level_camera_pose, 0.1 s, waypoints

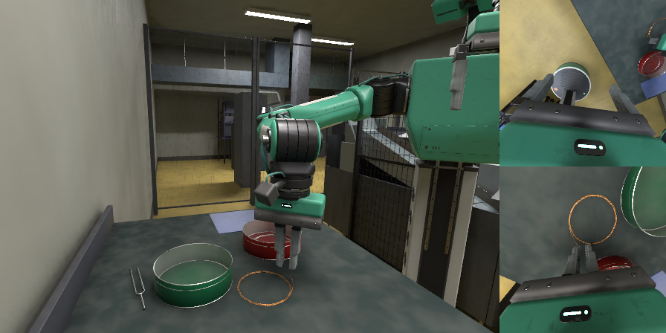R 68 241 421, -1 100 1, -93 -1 35, 12. L 379 -31 393, 0 100 0, -90 0 45, 110. Camera 275, 0 18 98, 100 -1 0
R517560355499600501407499535012 L595492348500600500410500545110

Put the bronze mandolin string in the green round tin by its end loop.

R518562356499600501407499536012
